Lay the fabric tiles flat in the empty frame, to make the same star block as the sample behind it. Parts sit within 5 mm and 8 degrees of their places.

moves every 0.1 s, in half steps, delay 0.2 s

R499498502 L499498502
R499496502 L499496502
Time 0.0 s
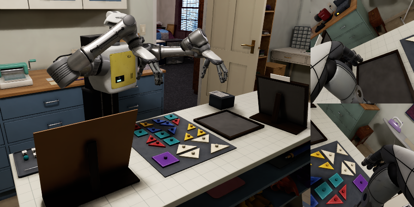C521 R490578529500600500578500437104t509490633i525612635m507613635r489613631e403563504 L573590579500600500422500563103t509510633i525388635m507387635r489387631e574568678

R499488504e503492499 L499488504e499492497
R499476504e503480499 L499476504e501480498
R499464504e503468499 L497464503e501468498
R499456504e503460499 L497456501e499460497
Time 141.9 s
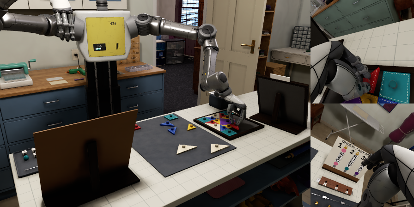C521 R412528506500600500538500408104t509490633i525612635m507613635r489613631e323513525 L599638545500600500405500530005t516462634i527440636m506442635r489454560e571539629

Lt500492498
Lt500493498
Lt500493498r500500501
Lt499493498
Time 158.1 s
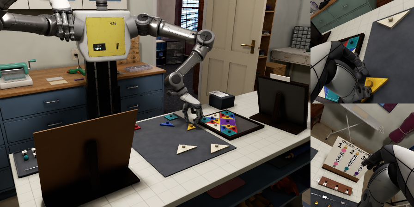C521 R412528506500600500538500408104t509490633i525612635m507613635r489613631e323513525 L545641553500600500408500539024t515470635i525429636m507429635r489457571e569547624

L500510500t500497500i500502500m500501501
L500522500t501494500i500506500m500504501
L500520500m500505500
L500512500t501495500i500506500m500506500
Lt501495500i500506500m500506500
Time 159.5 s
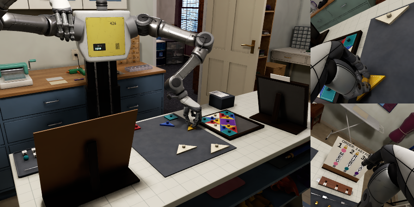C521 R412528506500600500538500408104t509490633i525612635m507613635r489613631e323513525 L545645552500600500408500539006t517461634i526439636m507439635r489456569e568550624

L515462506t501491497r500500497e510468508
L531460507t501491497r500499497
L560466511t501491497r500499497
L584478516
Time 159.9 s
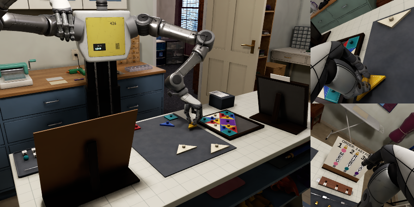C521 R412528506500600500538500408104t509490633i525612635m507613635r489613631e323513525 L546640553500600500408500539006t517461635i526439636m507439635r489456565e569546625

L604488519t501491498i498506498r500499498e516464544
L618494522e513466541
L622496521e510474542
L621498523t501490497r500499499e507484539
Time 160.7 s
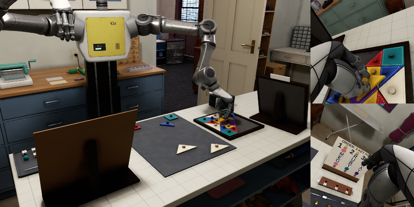C521 R412528506500600500538500408104t509490633i525612635m507613635r489613631e323514525 L591635560500600500408500539006t517461635i526438636m507439635r489454561e575533643

L560510511
L536508507
L515504506
L501500503
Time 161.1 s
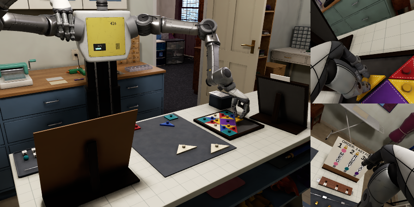C521 R412528506500600500538500408104t509490633i525612635m507613635r489613631e323514525 L610637563500600500408500539006t517461635i526438636m507439635r489454561e575533645

hold
hold
hold
hold
L496498501
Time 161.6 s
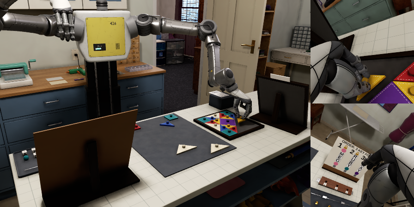C521 R412528506500600500538500408104t509490633i525612635m507613635r489613631e323513525 L613638564500600500408500539006t517461635i526438636m507439635r489454561e575534645

Lt501491497
hold
L497496501
Lt501491497m500503499
L497498501t500491497
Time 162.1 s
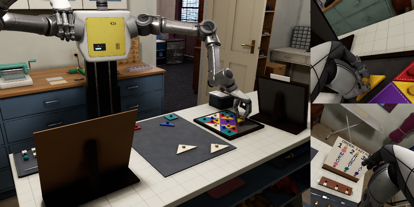C521 R412528506500600500538500408104t509490633i525612635m507613635r489613631e323513525 L612638564500600500408500539006t517461635i526438636m507439635r489454561e575534644

L496510501500498500500t500491497
L493520502t500491497
L495520502t500491497
L496516501t500490497
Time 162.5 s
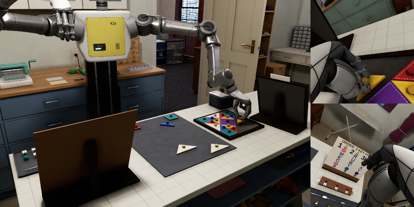C521 R412528506500600500538500408104t509490633i525612635m507613635r489613631e323513525 L612640564500600500407500538006t517461634i526438636m507439635r489454561e575535644

L495512502t500490497
L495506502t500491497
L495502502t500491497
L495502502t500491497
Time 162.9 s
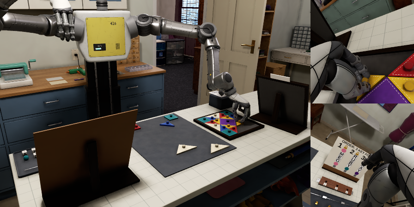C521 R412528506500600500538500408104t509490633i525612635m507613635r489613631e323513525 L611644564500600500407500538006t517461634i526438636m507439635r489454561e574538643

Lt500491497
Lt500490497
Lt500491497
Lt500491497
Lt500493498i499505498m500502499
L497498501t500498500i500502500m500501500
L497496501t500501500i500499500m500499500
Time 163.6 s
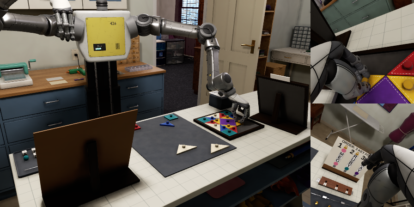C521 R412528506500600500538500408104t509490633i525612635m507613635r489613631e323513525 L611644564500600500407500538006t517461634i526438636m507439635r489454561e574539643

hold
Li500499500m500499500
Lt500501500i500499500m500499500
L499496502t500503500i500496500m500496500
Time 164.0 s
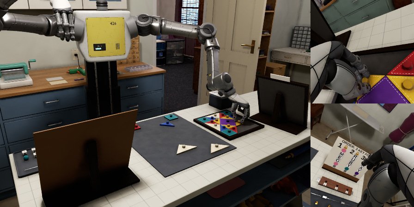C521 R412528506500600500538500408104t509490633i525612635m507613635r489613631e323514525 L611644564500600500407500538009t516463634i526437636m507438635r489454561e574538643

L499492502t499507500i500491500m500492500r500501503
L499488502i499492500m500492500r500501506
L497480501i500496499m500495500r500501506
L496472499t500501500m500499500r500501506
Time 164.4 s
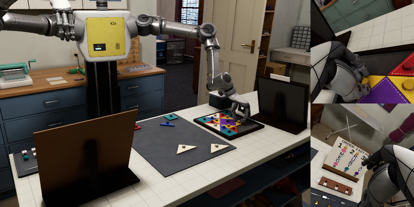C521 R412528506500600500538500408104t509490633i525612635m507613635r489613631e323513525 L611643564500600500407500538019t516467634i526431636m507432635r489455562e574538643

L489472490r500501505e500482487
L479476475r500501504
L464482453500502500500
L451488435500504500500
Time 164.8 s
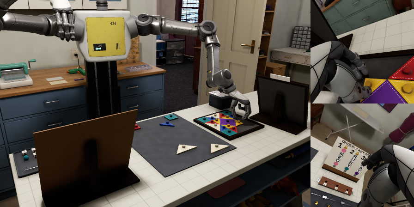C521 R412527506500600500538500408104t509490633i525612635m507613635r489613631e323513525 L610638562500600500407500538024t515469634i526429635m507429635r489456570e575535644

L440492420500504500500
L432496411500504500500e481516423
L430496406500504500500
L430496406500504500500
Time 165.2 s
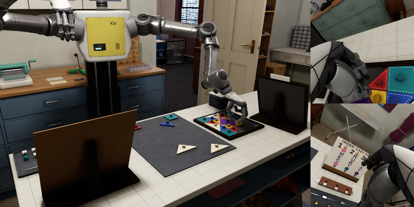C521 R412528506500600500538500408104t509490633i525612635m507613635r489613631e323513525 L599637547500600500408500540024t515469634i526429635m507429635r489456571e573536635

L429498408500504500500
L429498408500504500500e460522413
L432500407500504500500e453522413
L433500409498504499500e449526413
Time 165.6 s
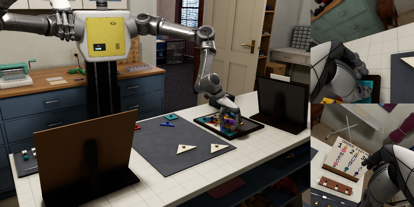C521 R412528506500600500538500408104t509490633i525612635m507613635r489613631e323513525 L584637526499600500410499543024t515469634i526429635m507429635r489456571e567541618

L438506420498504499500e447528423
L449510435
L465514455500502500500
L478512473
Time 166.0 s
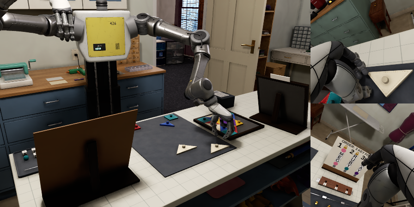C521 R412528506500600500538500408104t509490633i525612635m507613635r489613631e323513525 L570638507499600500411499545024t515469634i526429635m507429635r489456571e557545600

L490506488498502499500
hold
hold
hold
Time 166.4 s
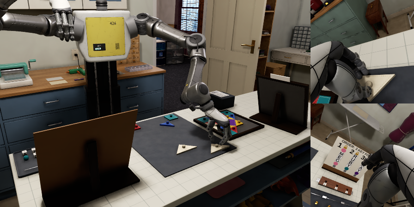C521 R412528506500600500538500408104t509490633i525612635m507613635r489613631e323513525 L566640501499600500411499546024t515469634i526429635m507429635r489456571e551549594

hold
L501498504
L502498505
hold
hold
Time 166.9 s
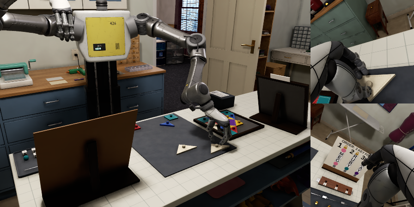C521 R411528506500600500538500408104t509490633i525612635m507613635r489613631e323513525 L566640501500600500411500546024t515469634i526429635m507429635r489456571e551549594

hold
L499512502t501496500i500502500m500504500
L502524501t501495500i500504500m500505500
L499522502t501495500m500505500
L501510503t501495500i500504500m500505500
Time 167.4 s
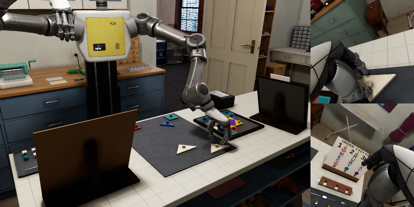C521 R412528506500600500538500408104t509490633i525612635m507613635r489613631e323513525 L566641501499600500411500546022t515469634i526430635m507430635r489456571e551550594

L499502502t501496500i500504500m500505500
L499500504t501496500i500504500m500505500
L499500504t501496500i500504500m500506500
Lt500499500i500501500m500501499
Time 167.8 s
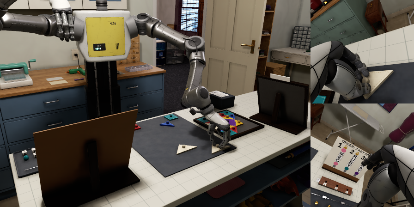C521 R412528506500600500538500408104t509490633i525612635m507613635r489613631e323513525 L567645501500600500411500546010t516462634i526435635m507437636r489456571e550552594

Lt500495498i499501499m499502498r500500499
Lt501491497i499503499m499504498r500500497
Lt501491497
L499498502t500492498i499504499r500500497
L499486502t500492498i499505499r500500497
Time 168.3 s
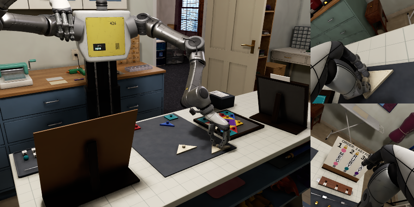C521 R412528506500600500538500408104t509490633i525612635m507613635r489613631e323513525 L567645501500600500411500546007t517460634i526436635m507439635r489456570e550552594

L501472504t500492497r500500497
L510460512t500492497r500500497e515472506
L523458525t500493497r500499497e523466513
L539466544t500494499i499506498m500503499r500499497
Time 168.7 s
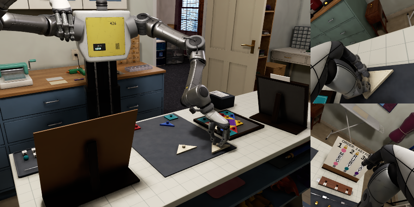C521 R412528506500600500538500408104t509490633i525612635m507613635r489613631e323513525 L566643501500600500412500547006t517460634i526436636m506440635r489456566e551551594

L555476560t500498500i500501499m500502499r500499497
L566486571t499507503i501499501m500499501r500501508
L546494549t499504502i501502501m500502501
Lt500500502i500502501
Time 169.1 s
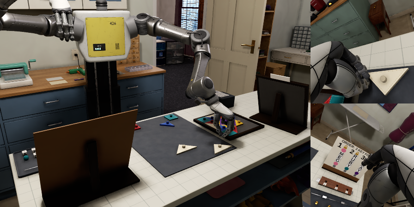C521 R411528506500600500538500408104t509490633i525612635m507613635r489613631e323513525 L574635510500600500411500546000t518454632i525441634m506443634r489455562e559544603

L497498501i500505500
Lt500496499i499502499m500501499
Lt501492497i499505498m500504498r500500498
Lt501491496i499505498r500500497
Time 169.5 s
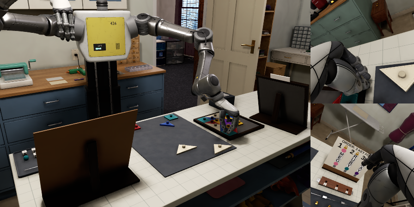C521 R412528506500600500538500408104t509490633i525612635m507613635r489613631e323513525 L580635516499600500411500547000t517456635i526443636m506445635r489456571e563542608

Lt500495499i499503500m500502500r500500497
L495498496t500499499i499500500m500499500r500500499
L488496487t499506500i500494500m500492500r500500501
L478498473501502498500t498513500i501487500m500485500r500500503
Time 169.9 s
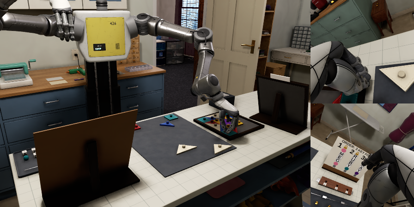C521 R412528506500600500538500408104t509490633i525612635m507613635r489613631e323513525 L580635516499600500411500546000t518454634i526444635m507446635r489456568e563542608

L468502459501504498500t498514501i501486501m500485501r500500503
L464506453500504500500t498510500i500491500
L463512455
L470512466498502499500
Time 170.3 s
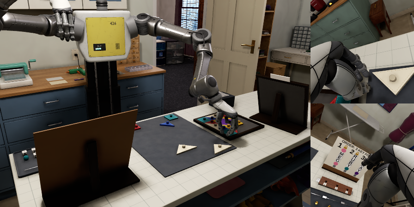C521 R412528506500600500538500408104t509490633i525612635m507613635r489613631e323513525 L576635510500600500412500548016t516465634i526433636m507433635r489456571e559544603

L480510478498502499500
L491506490
hold
hold
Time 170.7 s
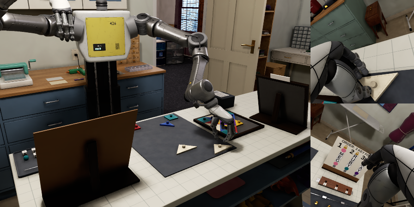C521 R412528506500600500538500408104t509490633i525612635m507613635r489613631e323513525 L570638501500600500413500549023t515469634i526430635m507429636r489456571e553548596

L499518502m500501500e486512486
L499538502t501497500i500504500m500505500
L500532500t501496500
L499514502i500505500m500506499
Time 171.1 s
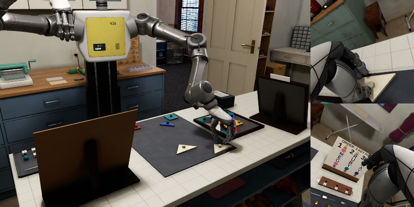C521 R412528506500600500538500408104t509490633i525612635m507613635r489613631e323513525 L570640501500600500413500549023t515469634i526430635m507429636r489456571e552549595

L501502503t500497500i500505500m500506499
Lt500497500i500505500m500505500
L499498504i500505500m500504500
Lt500497500i500505500m500504500
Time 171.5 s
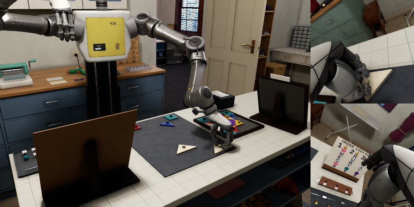C521 R412528506500600500538500408104t509490633i525612635m507613635r489613631e323513525 L570645501500600500413500549013t516465634i526435635m507436635r489456571e550552594

L499500502t500501500i500505500m500505500
Lt500497499i499501499m500501499
Lt501492497i499502498m500502498r500500497
L499498504t501490497
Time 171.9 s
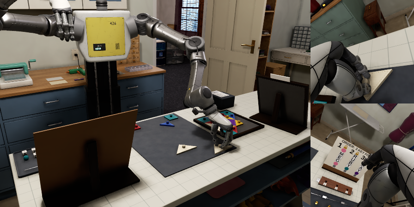C521 R412528506500600500538500408104t509490633i525612635m507613635r489613631e323513525 L570645501500600500413500549008t516464634i526440636m507441636r489456571e550553594

L499484504t501491498i499503499r500500497
L502470505t500493499i499504499m500503499r500500497
L510462512t500494499r500500497
L519460524500502500500t500494498r500500497
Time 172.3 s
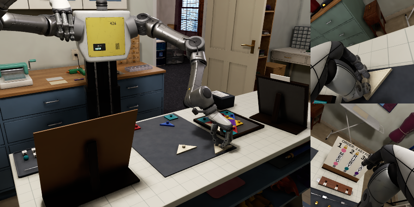C521 R412528506500600500538500408104t509490633i525612635m507613635r489613631e323513525 L570644501500600500413500549006t517462633i526439635m507440635r489456568e551552594

L535466545t500493498r500499497e533468531
L550476561
L564486575500502500500t500493498r500499497
L572494584
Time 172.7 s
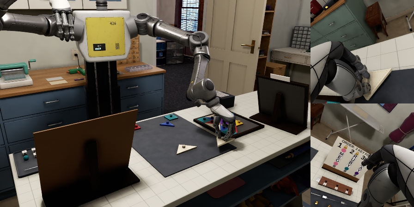C521 R411528506500600500538500408104t509490633i525612635m507613635r489613631e323513525 L574637506500600500413500550006t516462634i526439635m507440635r489456565e557545600

L573498586501502503500e535480566
L573500586501504503500t500493498r500499498
L573500586500504500500
L571502586
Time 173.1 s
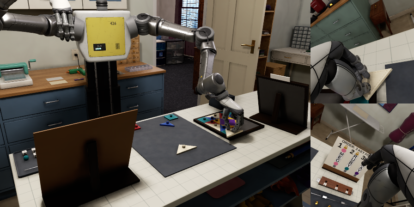C521 R412528506500600500538500408104t509490633i525612635m507613635r489613631e323513525 L589635523500600500414500551006t516462634i526439635m507440635r489455562e566541615

L562504576500502500500t500493498r500499500e516490550
L551508564t500493498e510494536
L537510545t500493498e505502521
L522510527t500493498
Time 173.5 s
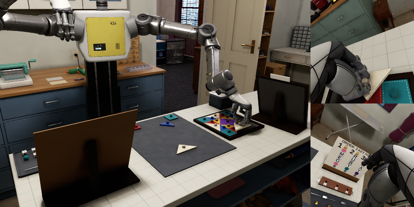C521 R412527506500600500538500408104t509490633i525612635m507613635r489613631e323513525 L604636540500600500415500553006t516462634i526439635m507440635r489454560e572538630

L509502512t500493498
Lt500493498
Lt500493498
Lt500493498
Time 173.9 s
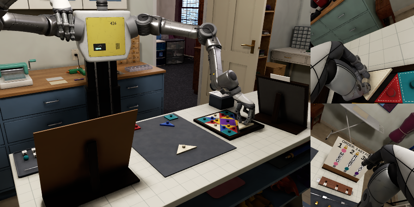C521 R412528506500600500538500408104t509490633i525612635m507613635r489613631e323513525 L610638547500600500415500553006t516462634i526439635m507440635r489453560e573538634

Lt500493498
Lt500493498
Lt500493498
L496498501t500493498
Lt500493498
Lt500493498
Lt500493498
Lt500493498
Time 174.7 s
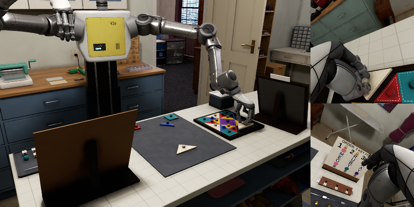C521 R412528506500600500538500408104t509490633i525612635m507613635r489613631e323513525 L610638547500600500415500553006t516462634i526439635m507440635r489453560e573538634

L497504501500502500500t500493498
L496514501500504500500t500493498
L496522501t500493498
L497520501t499493498
L499512502t499493498
L497506501498502499500t499493498
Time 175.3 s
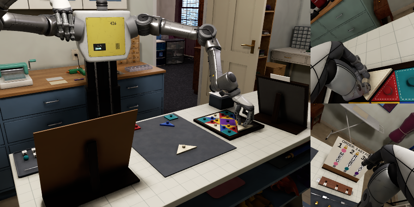C521 R412528506500600500538500408104t509490633i525612635m507613635r489613631e323513525 L609641547500600500416499555006t516462634i526439635m507440635r489453560e572540633

L496504501t499493498
L497504501t499493498
L497502501t499493498
Lt499493498
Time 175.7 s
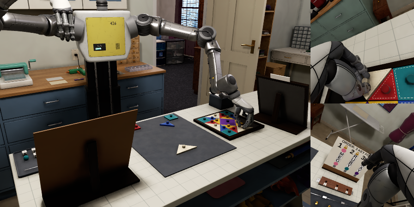C521 R412528506500600500538500408104t509490633i525612635m507613635r489613631e323513525 L609644547500600500417500555006t516462634i526439635m507440635r489453560e572542633

Lt499493498
Lt499493498
Lt499493498
Lt500497499i500502499m500502499
L499496502t500501500i500501500m500501500
Li500499500m500499500
hold
Lt500501500i500498500m500498500
Li500498500m500498500
